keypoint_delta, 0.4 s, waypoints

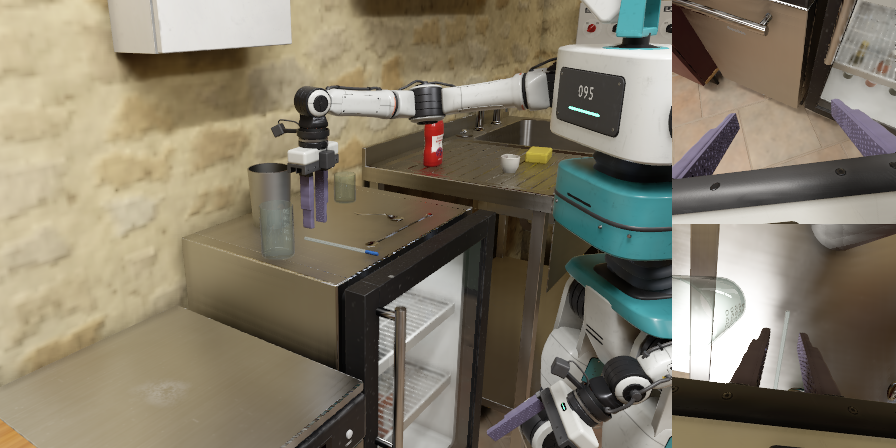R -53 429 1264, 0 100 0, 54 0 84, 38. L 283 749 864, -70 71 11, 8 -8 99, 128. Camera 1364, 0 33 94, 100 1 0

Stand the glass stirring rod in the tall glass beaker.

R501538499500501501500501500
